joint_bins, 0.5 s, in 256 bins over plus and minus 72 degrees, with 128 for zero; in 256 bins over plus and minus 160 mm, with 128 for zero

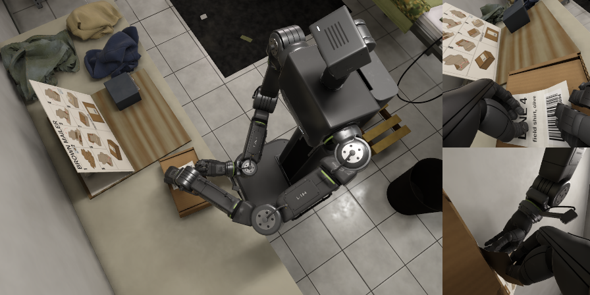R joints 5 -2 -53 81 -96 -74 80, 479 -19 922, 74 -47 -48, 56 3 83, 0, tips 13 33 104, 18 44 106, 3 45 105, -10 38 101, -23 40 92. L joints 65 17 -86 73 68 -50 3, 550 -25 908, -10 9 -99, -57 81 13, 11, tips 13 -27 104, 17 -50 105, 3 -51 105, -10 -52 102, -23 -54 92. Torso joints 828. Base. Camera 572 345 2189, -16 -31 -94, -92 39 3

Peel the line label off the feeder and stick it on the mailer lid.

128 128 128 128 128 128 128 13 128 125 128 128 130 129 128 129 128 128 129 128 128 129 128 128 128 128 128 128 128 128 41 128 128 128 129 127 127 128 127 129 128 128 128 128 128 128 128 128 128 128
